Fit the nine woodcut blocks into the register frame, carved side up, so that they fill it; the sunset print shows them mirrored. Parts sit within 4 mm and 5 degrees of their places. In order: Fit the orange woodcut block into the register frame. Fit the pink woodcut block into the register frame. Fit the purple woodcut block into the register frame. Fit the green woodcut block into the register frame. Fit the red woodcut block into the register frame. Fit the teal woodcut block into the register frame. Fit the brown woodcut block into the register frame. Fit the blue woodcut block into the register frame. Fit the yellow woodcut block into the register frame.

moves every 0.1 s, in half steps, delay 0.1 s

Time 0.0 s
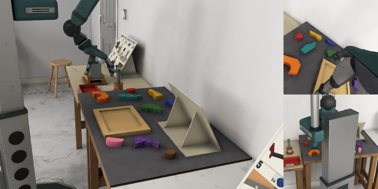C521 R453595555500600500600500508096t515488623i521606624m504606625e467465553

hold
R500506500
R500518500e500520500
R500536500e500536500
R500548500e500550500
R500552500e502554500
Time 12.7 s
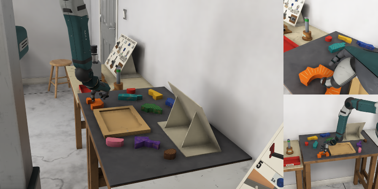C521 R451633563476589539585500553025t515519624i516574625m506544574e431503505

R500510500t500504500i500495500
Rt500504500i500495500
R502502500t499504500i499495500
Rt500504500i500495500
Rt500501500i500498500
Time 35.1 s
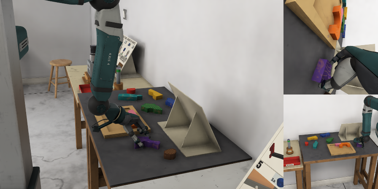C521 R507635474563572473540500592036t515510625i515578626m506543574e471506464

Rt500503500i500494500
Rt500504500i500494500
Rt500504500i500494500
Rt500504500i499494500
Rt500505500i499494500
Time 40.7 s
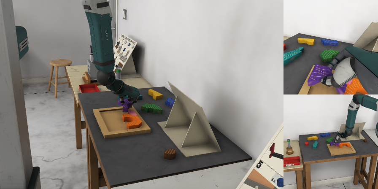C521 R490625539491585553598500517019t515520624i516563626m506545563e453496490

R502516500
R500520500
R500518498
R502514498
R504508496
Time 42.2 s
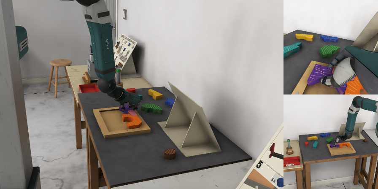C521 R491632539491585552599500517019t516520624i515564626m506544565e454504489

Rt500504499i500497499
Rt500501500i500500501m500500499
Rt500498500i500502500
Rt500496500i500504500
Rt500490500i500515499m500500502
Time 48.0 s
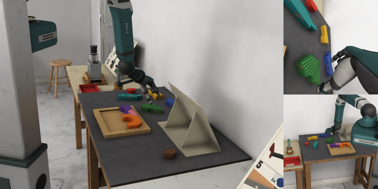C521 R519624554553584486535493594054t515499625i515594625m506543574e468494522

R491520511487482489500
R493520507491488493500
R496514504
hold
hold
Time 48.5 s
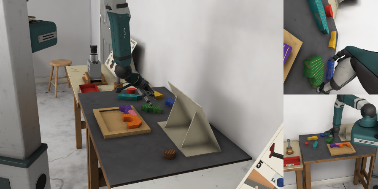C521 R518628556561578486523500597054t515499625i515594625m506543574e467498524

hold
R500508498t500504500i500494500
R500516496
R500524498t500504500i500494500
R500526500t500504500i500494500
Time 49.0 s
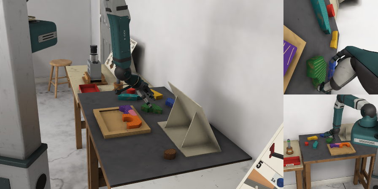C521 R518630555561578486523500597048t516503625i515589625m506543574e467500524

R498524498t499504500i500494500
R500516500t500504500i500494500
R500510500t500504500i500495500
R500506500t500504500i500501500
Rt500504500i500502500
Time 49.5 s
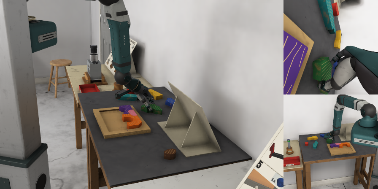C521 R517635555561578486523500597039t515508624i515581625m506543574e468505523

Rt500501500i500498500
Rt500502500i500494500m500500498
Rm500500497
Rt500503500i500495500m500500497
Rt500504500m500500497
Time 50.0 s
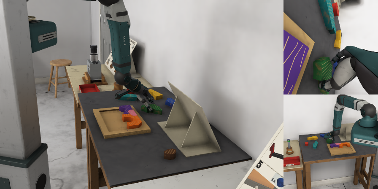C521 R517635555561578486523500597037t515509625i515580625m506544571e468505524

Rm500500497
R502498502503508510500i501496500
R504496502506516522500
R506496501511526531500
R508496499513534537500
R508496499517540539500
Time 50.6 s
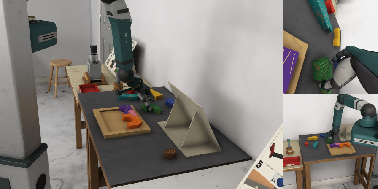C521 R518635555549586483533500594037t515509625i515579626m506544569e468503523

R508496499519544536500
R506498499523548534500
R506498497523548530500
R506498497522544524500
R506498497522540520500
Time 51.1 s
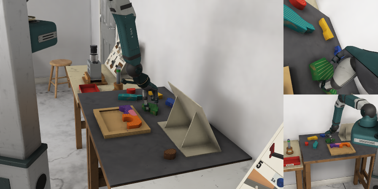C521 R518635555511599490570500571037t515510625i515579626m506544569e470499520

R504500498519534514500
R504500496515528511500
R502500496509516507500
Rt502504500
hold
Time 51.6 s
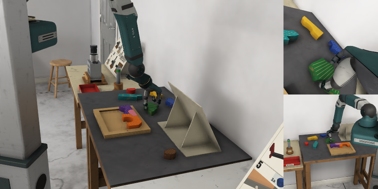C521 R518635555499600502585500553037t515510624i515579626m506544569e471500519

hold
hold
hold
R498500502
hold
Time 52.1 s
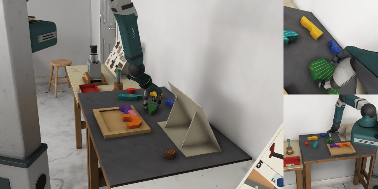C521 R518635555499600502585500553037t516510625i515579626m506544569e471500519

hold
hold
R498484500t499508499i500493499m500500499
R494468499t499512499i500489498m500500498
R477456490500496496500i501488498m500500497
R456456478499494492500t500513499i501487498m500500497
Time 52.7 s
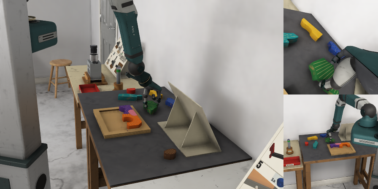C521 R517630555499600502585500553035t515511624i515578625m506544567e470494519

R433464468499490490500m500500497
R416474459499488488500m500501498
R406482454499486486500
R402486452499486486500
R406490456499486486500
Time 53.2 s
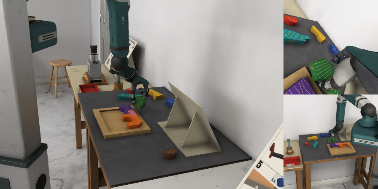C521 R498622545510599502578491562035t515511624i515578625m506544564e467484520

R412494459499486486500
R425498464499488488500
R439504471499490492500
R458512482499494494500
R475518488500496496500
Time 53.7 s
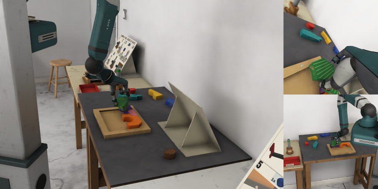C521 R480621536520598503570484569035t515511624i515578625m506545564e466489523

R488512495
hold
hold
R500500500
R500502500
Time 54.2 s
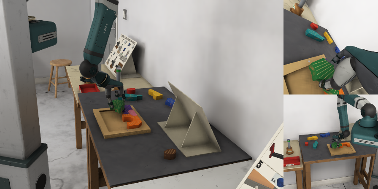C521 R477623535521598503569483570035t515511624i515578625m506545564e466491524

R498510502
R498516502500498500500
R498518502
R498518500
R500514500
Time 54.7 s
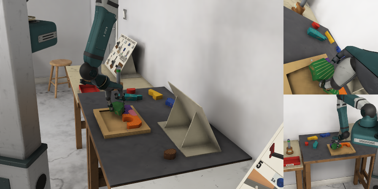C521 R477627535521598503568483571035t515511624i515578625m506545564e466494524

R502508500
R504506500
R502506500
R502506500
R500506500
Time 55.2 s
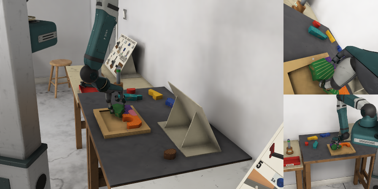C521 R477629535521598503569483571035t515511624i515578625m506545564e467497524

R500504502
R500502502
R500502502
hold
hold
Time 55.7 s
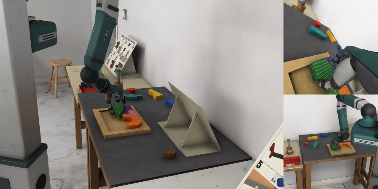C521 R477630536521598503568483571036t515511624i515578625m506545564e467498524

hold
Rt500507500i501494500m500500499
Rt500499500i500499500m500499500
Rt500498500i500502500m500500501
Rt500496500i500504500m500500501
Rt500494500i500509500m500500503
Rt500496500m500499506
Rt500499500m500500506
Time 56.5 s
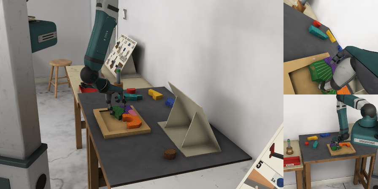C521 R477630536521598503568483571044t515505624i515585625m506544566e467498524

Rt500501500i500501500m500500506
Rm500500504
Rt500501500m500500503
R502498502
R506498503m500500501
R508500505
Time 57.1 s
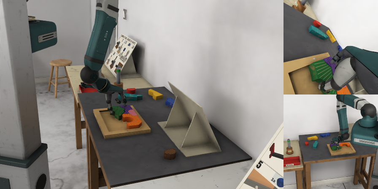C521 R478630536521598503568483571045t515506624i515588625m506544574e467497524

R508500503
hold
R502500502500500500500
R500500500
R496500498
